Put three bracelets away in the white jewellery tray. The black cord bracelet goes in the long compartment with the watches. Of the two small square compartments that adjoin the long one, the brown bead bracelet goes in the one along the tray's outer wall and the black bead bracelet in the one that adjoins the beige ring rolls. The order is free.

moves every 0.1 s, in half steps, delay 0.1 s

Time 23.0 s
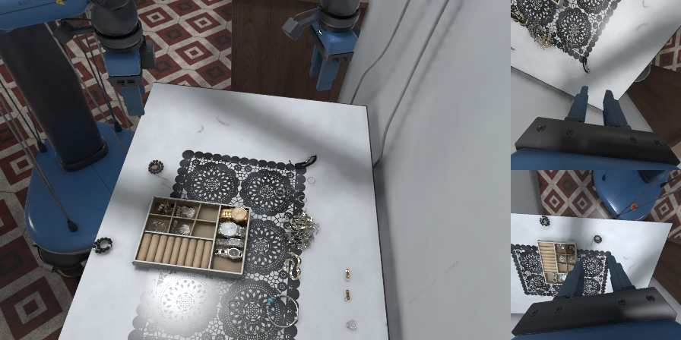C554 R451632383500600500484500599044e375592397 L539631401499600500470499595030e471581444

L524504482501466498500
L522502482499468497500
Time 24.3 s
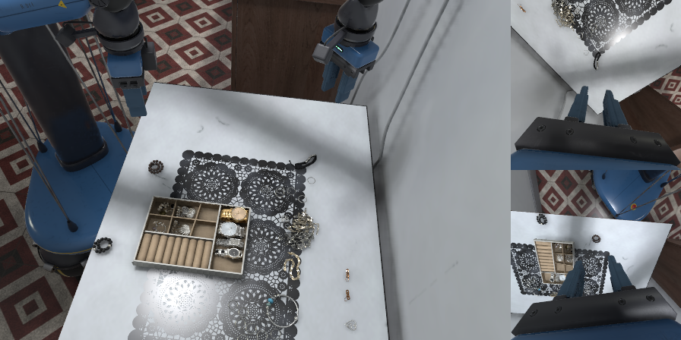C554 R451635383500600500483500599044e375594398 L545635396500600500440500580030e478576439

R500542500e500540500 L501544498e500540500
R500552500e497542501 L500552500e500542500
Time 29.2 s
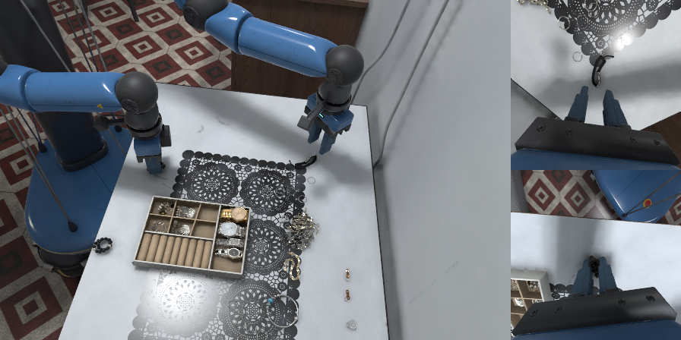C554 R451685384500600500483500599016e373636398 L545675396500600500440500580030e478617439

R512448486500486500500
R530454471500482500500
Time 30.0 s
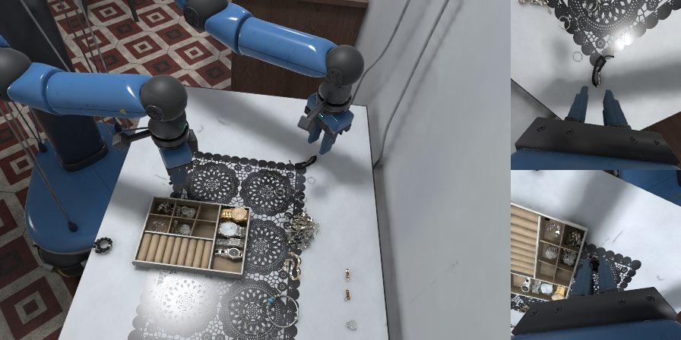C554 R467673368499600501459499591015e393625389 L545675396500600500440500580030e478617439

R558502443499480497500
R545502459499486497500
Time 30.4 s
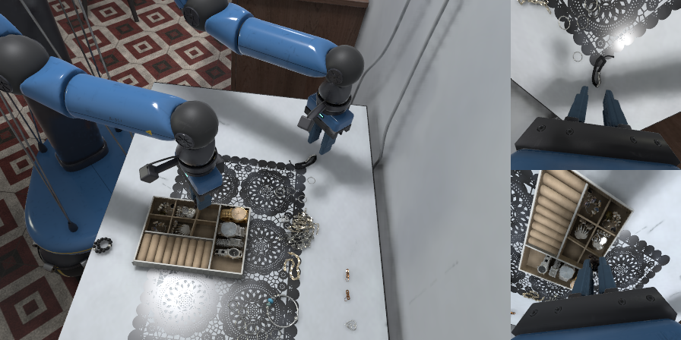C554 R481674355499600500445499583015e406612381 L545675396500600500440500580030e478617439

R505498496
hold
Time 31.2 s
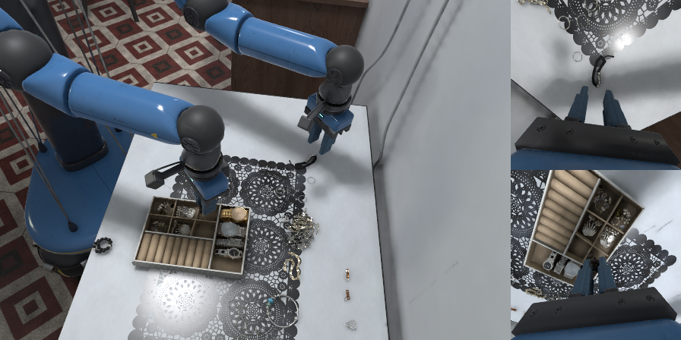C554 R483674352500600500442500582015e408609380 L545675396500600500440500580030e478617439

R504524505
R502524504501500498500
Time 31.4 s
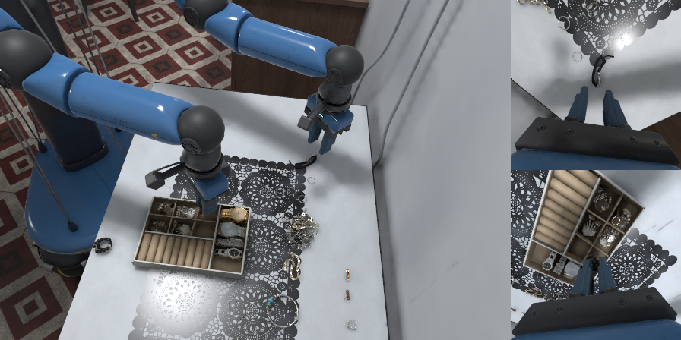C554 R483674352500600499442500582015e409608380 L545675396500600500440500580030e478617439

R502520501501500498511
hold
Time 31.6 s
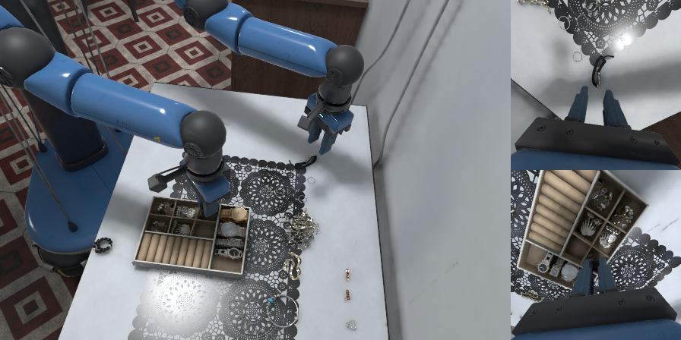C554 R484678353500600500442500582015e409608380 L545675396500600500440500580030e478617439

hold
R499500502
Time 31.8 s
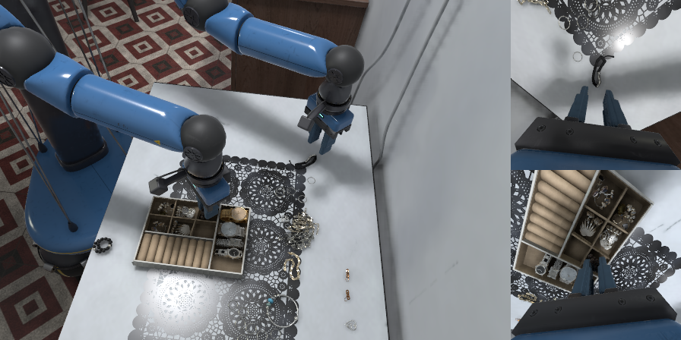C554 R484679353500600500442500582015e410607380 L545675396500600500440500580030e478617439

hold
hold
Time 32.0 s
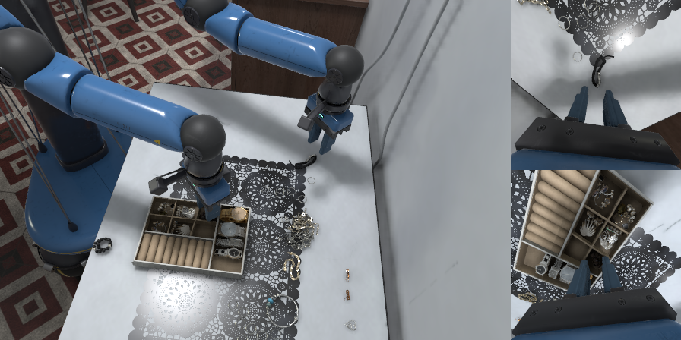C554 R484679353500600500442500582026e410608380 L545675396500600500440500580030e478617439

R500496500500500500520
R500484500
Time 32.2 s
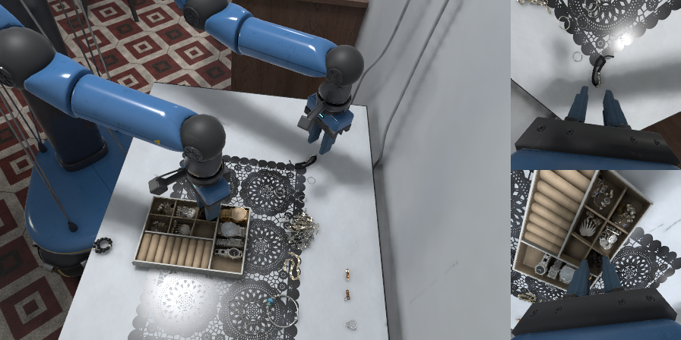C554 R484679353500600500442500582026e410608380 L545675396500600500440500580030e478617439

R498472499
R498470499
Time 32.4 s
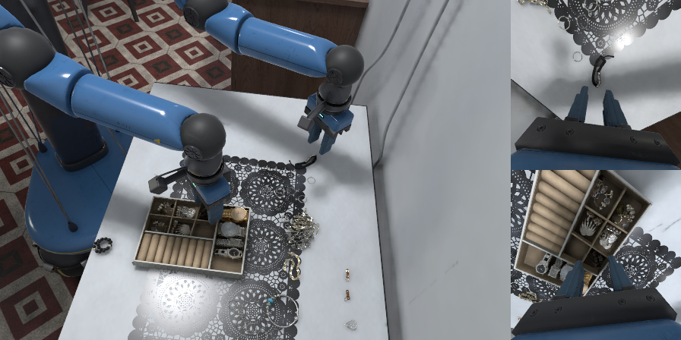C554 R484678353500600500442500582046e409608380 L545675396500600500440500580030e478617439

R500474500
R500484500
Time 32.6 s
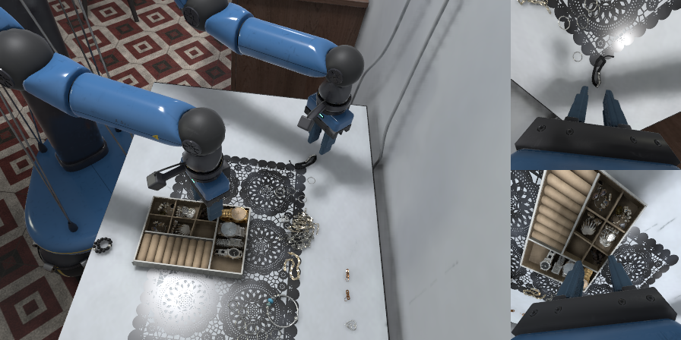C554 R484675353500600500442500582046e409609380 L545675396500600500440500580030e478617439

hold
hold
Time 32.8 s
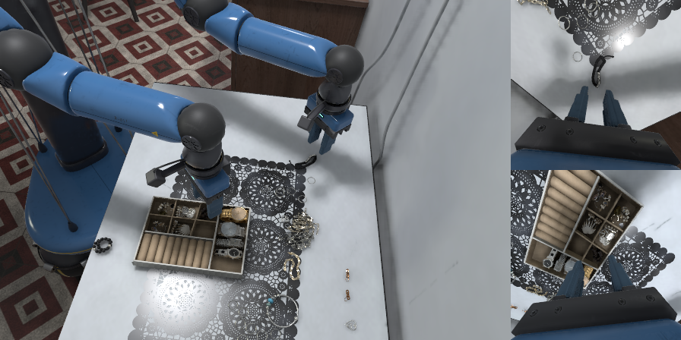C554 R484673353500600500442500582046e409609380 L545675396500600500440500580030e478617439

R479500492 L500518500500496500500
R456500484500502500500 L500536500500492500500
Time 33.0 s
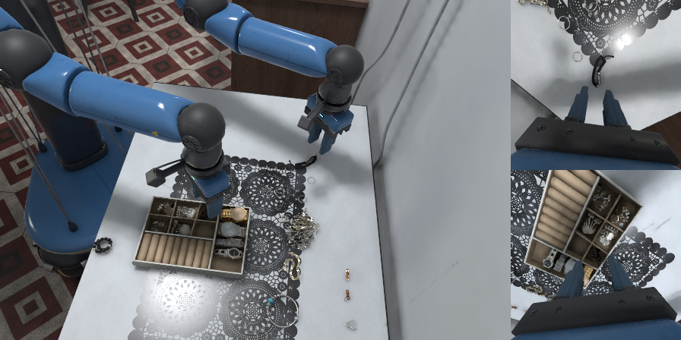C554 R484673353500600500442500582046e409609380 L545675396500600500440500580030e478617439

R432504474500504500500 L500538500500492500500
R415504467500506500500 L500532500501496498497
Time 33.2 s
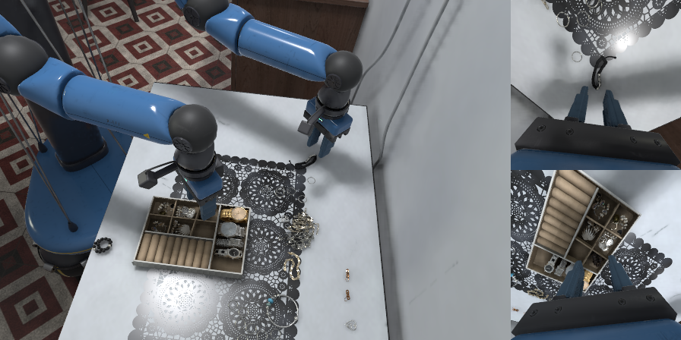C554 R481673352500600500443500582046e404613380 L545678396500600500439500579030e478617439

R404506466500506500500 L500528500
R401506464502504501500 L500522500
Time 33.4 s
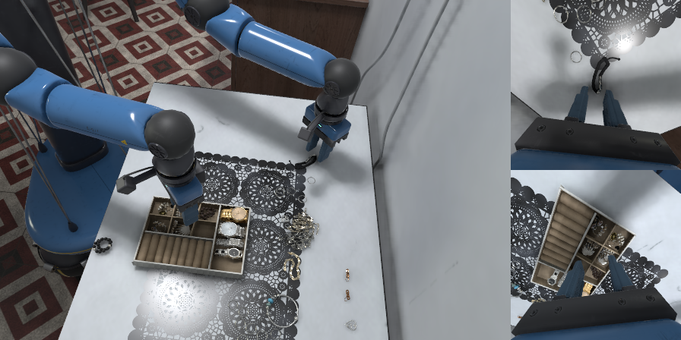C554 R470673348501600500445500583046e397620380 L546683396500600500437499577030e479617439

R401504464501504503500 L500512500498498499497
R401504464499506502500
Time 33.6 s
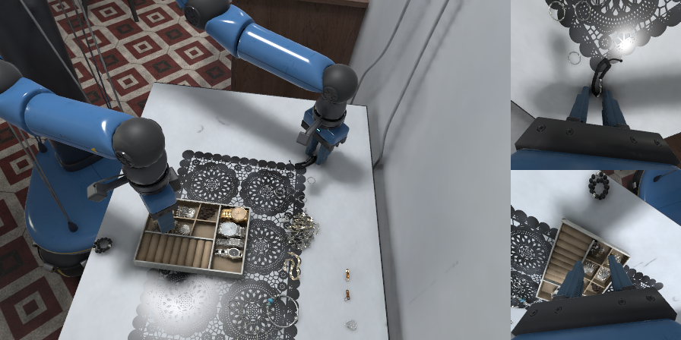C554 R462674345501600500446500584046e388625380 L545685396500600501437500577027e479616439

R405506464499506502500 L499502502500500500497
R415506467500504500500
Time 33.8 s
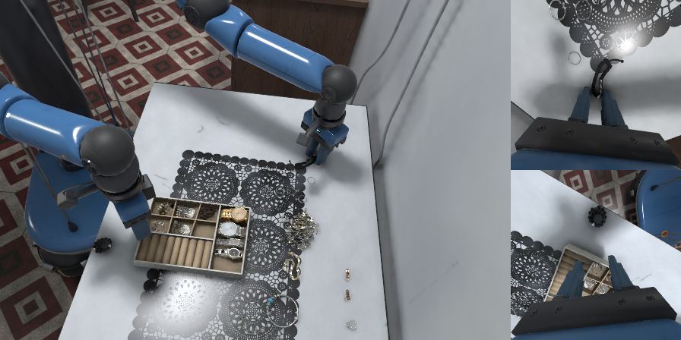C554 R448674339501600500448500585046e381630381 L546686396500600500436500577024e479616439

R435504476500504500500 L500502500500500500497
R456502484
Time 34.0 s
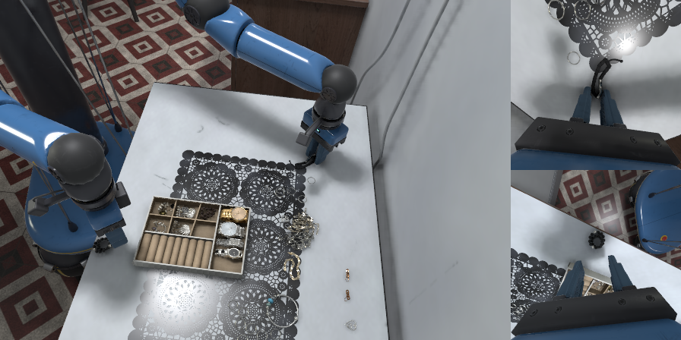C554 R439675336501600500449500586046e375632381 L545686396500600500436500577021e479616439

R480500491 L500502500500500500497
R495500497501500503500
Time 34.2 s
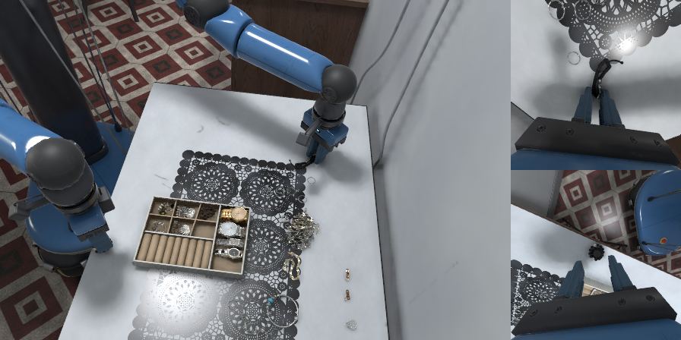C554 R433675334501600500450500587046e371634382 L545686396500600500436500577018e479616439

L500502500500500500497
hold
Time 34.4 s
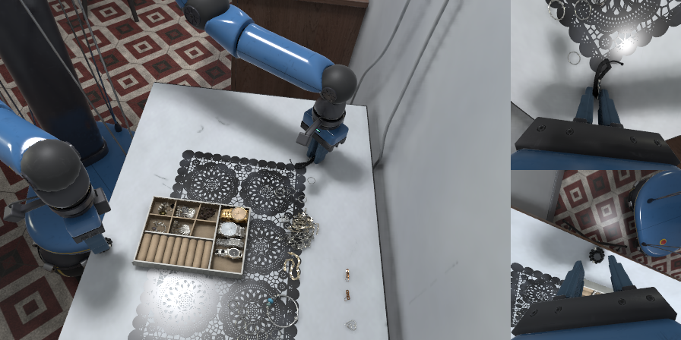C554 R433675334500600500450500587046e371634382 L545686396500600500436500577015e479616439

L500502500500500500497
hold
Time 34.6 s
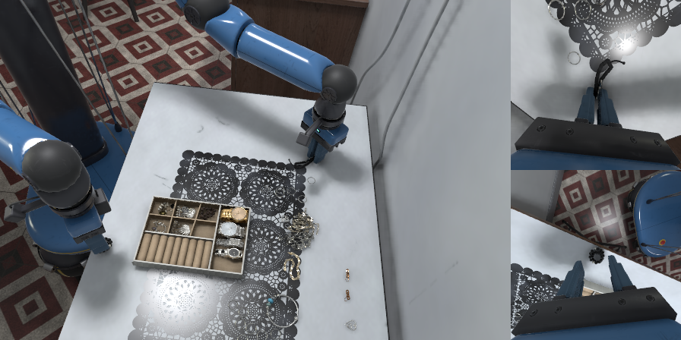C554 R433675334500600500450500587046e371634382 L545686396500600500436500577012e479616439

hold
L500484500
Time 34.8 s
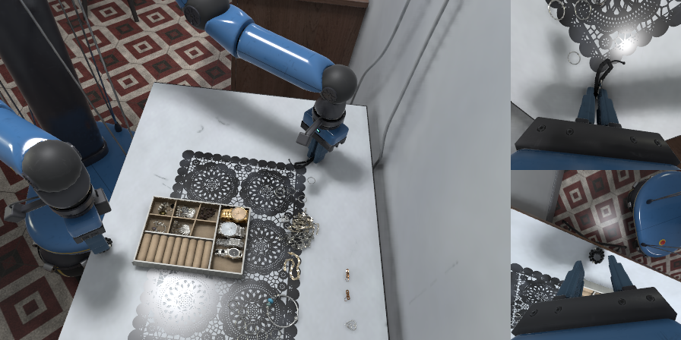C554 R433675334500600500450500587046e371634382 L545686396500600500436500577011e479616439

L500466500500502500500
L500448500500512500500
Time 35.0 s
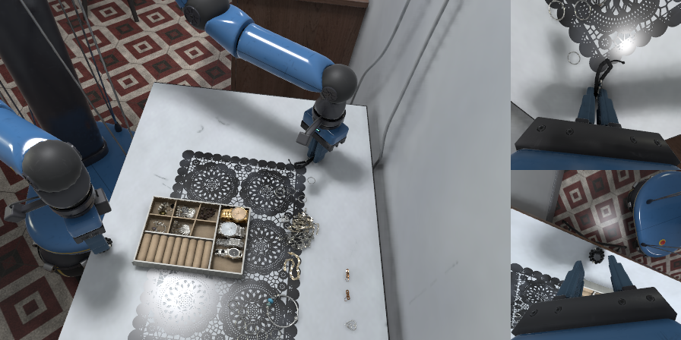C554 R433675334500600500450500587046e371634382 L545685396500600500436500577011e478617439

L498434499500520500500
L494420490500524500500
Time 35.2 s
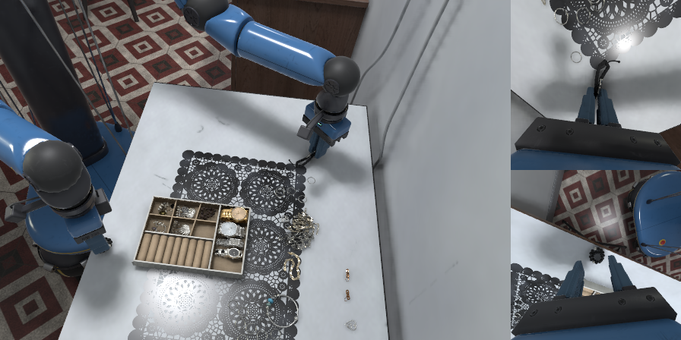C554 R433675333500600500450499587046e371634382 L545681396500600500438500578011e478617439

L486418476500526500500
L473446455502530501500
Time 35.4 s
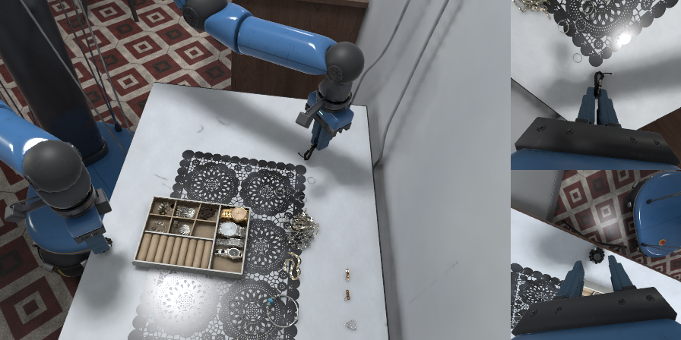C554 R433675334500600500450500587046e371634382 L545671395500600500447501585011e478617439

L460482433502532501500
L452498419500532500500
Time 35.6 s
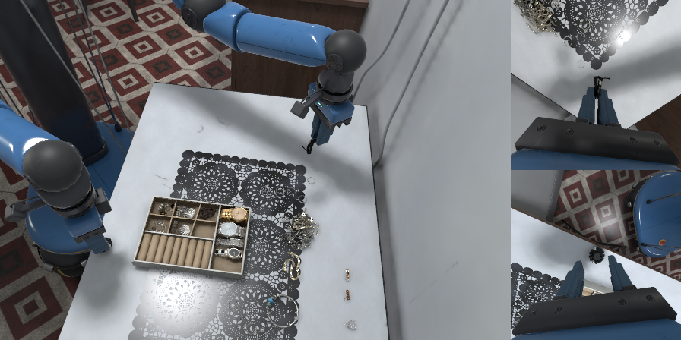C554 R433675334500600500450500587046e371634382 L542664391500600500457500590011e477616436

L448500410500530500500
L444500408500530500500
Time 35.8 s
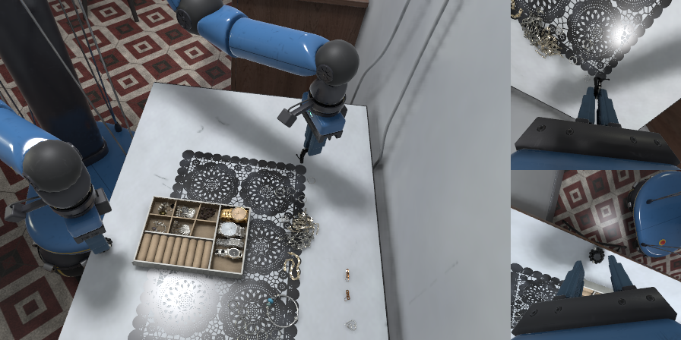C554 R433675334500600500450500587046e371634382 L537664382500600500468500595011e475615432

L444500408500530500500
L446500409499530502500
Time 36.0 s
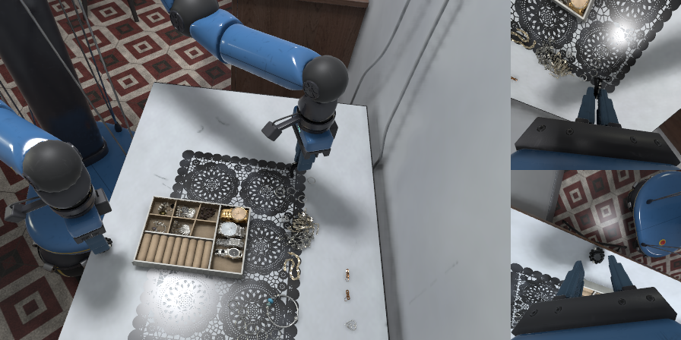C554 R433675333500600500450500587046e371634382 L531664371500600500479500598011e474613427

L447498407499532502500
L446500409500532500500
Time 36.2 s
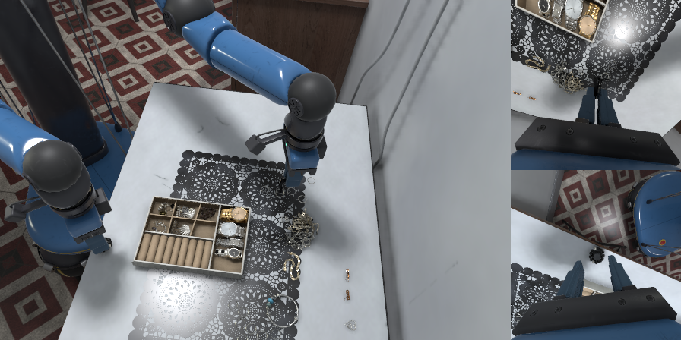C554 R433675334500600500450500587046e371634382 L525664361500600500491500600011e472609421

L446500409498530499500
L447498412497528498500
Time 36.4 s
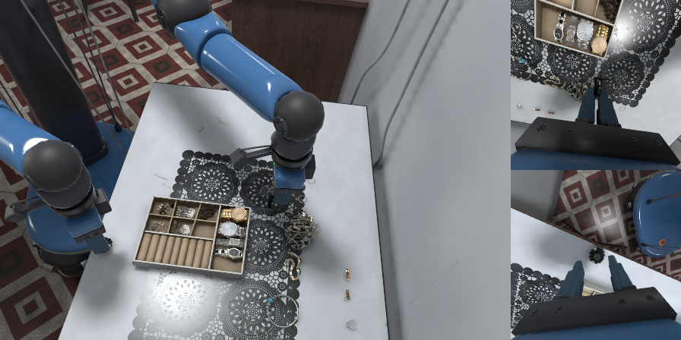C554 R433675334500600500450500587046e371634382 L519664351500600501504499600011e471604414

L449498413495528497500
L452498419490528494500
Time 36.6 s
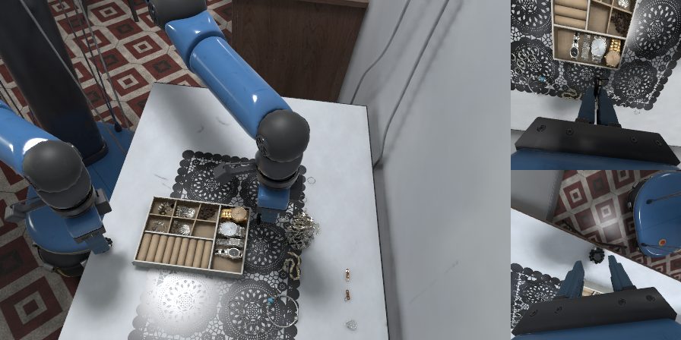C554 R433675333500600500450500587046e371634382 L513664341501600500515500599011e469597407

L457498427483526490500
L467500444484518491500
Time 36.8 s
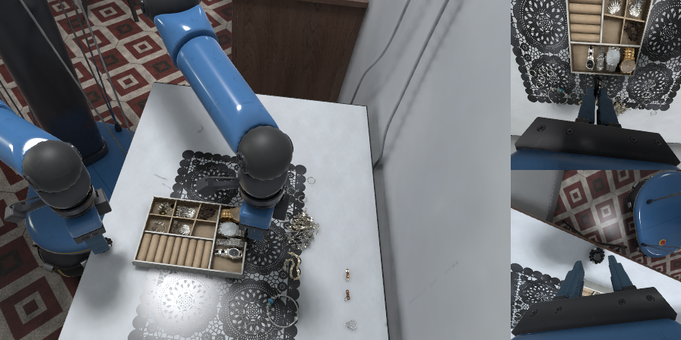C554 R433675333500600500450500587046e371634382 L507664331503600497526503597011e467590402

L478500462490512494500
L489498480492506498500
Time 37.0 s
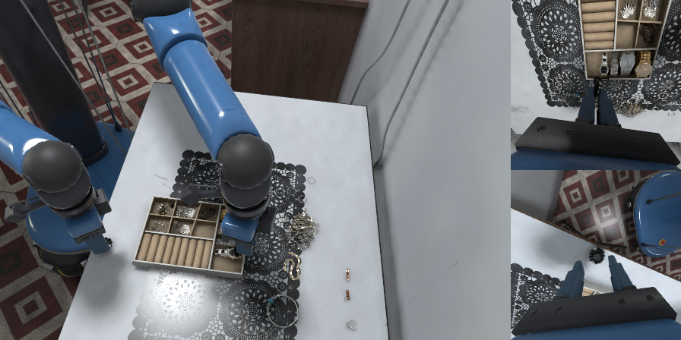C554 R433675333500600500450500587046e371634382 L504664326505599491532507595011e464591400

L497500494
hold
